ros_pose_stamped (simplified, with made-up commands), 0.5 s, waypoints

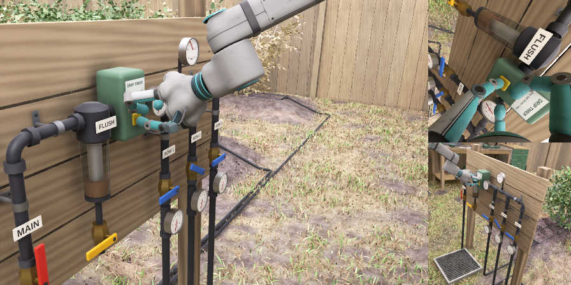R 303 -764 981, -5 -86 -51, -3 -51 86, 19, tips 0 0 179, 25 15 132, -25 14 132. Camera 1044 -213 1242, -85 -42 -32, -45 89 3
pose: {position: {x: 0.3029, y: -0.7638, z: 0.9813}, orientation: {x: 0.869, y: -0.027, z: -0.016, w: 0.493}}
gripper: {position: 0.0188}
thumb: {thumb_x: 0.0000, thumb_y: 0.0000, thumb_z: 0.1788}
index: {index_x: 0.0251, index_y: 0.0146, index_z: 0.1323}
middle: {middle_x: -0.0246, middle_y: 0.0144, middle_z: 0.1322}

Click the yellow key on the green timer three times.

pose: {position: {x: 0.3021, y: -0.7112, z: 0.9901}, orientation: {x: 0.868, y: -0.026, z: -0.015, w: 0.495}}
gripper: {position: 0.0190}
thumb: {thumb_x: 0.0000, thumb_y: -0.0002, thumb_z: 0.1789}
index: {index_x: 0.0247, index_y: 0.0143, index_z: 0.1317}
middle: {middle_x: -0.0247, middle_y: 0.0145, middle_z: 0.1321}
